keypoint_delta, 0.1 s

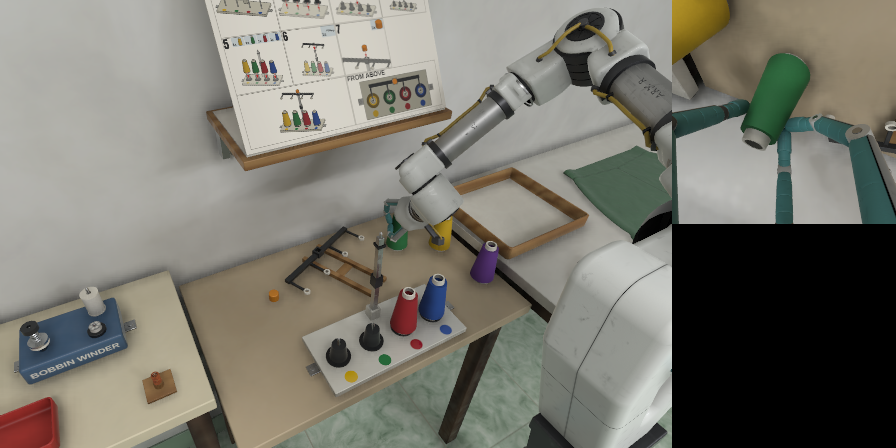R 160 704 878, -16 73 66, -97 0 -23, 28, tips 0 -47 199, 6 4 199, -6 4 199. Camera 787, 1 63 78, 100 -2 0

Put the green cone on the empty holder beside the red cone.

R499493499505498502497499500t500522496i476485487m524486487
